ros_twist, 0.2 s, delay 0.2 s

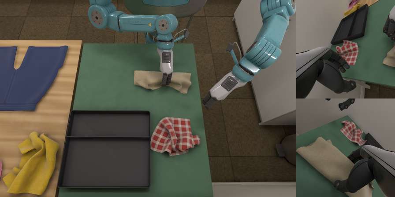R 411 0 23, 0 0 -100, 100 -4 0, 47, tips 16 19 124, 21 79 125, 4 82 125. L 553 156 97, 0 0 -100, -67 74 0, 36, tips 15 -22 124, 21 -72 126, 4 -72 126. Base. Camera 795 -90 699, -38 1 -93, 2 100 1

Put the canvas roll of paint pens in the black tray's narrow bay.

right_twist: {linear: {x: 0.001, y: 0.000, z: 0.075}, angular: {x: 0.00, y: 0.00, z: 0.00}}
right_gripper: {position: 0.025}
right_thumb: {thumb_x: 0.000, thumb_y: 0.017, thumb_z: -0.003}
right_index: {index_x: 0.000, index_y: -0.016, index_z: -0.002}
right_middle: {middle_x: 0.000, middle_y: -0.018, middle_z: 0.000}
left_twist: {linear: {x: 0.000, y: 0.000, z: 0.000}, angular: {x: 0.00, y: 0.00, z: 0.00}}
left_gripper: {position: 0.036}
left_thumb: {thumb_x: 0.000, thumb_y: 0.000, thumb_z: 0.000}
left_index: {index_x: 0.000, index_y: 0.000, index_z: 0.000}
left_middle: {middle_x: 0.000, middle_y: 0.000, middle_z: 0.000}
cmd_vel: {linear: {x: 0.000, y: 0.000}, angular: {z: 0.00}}
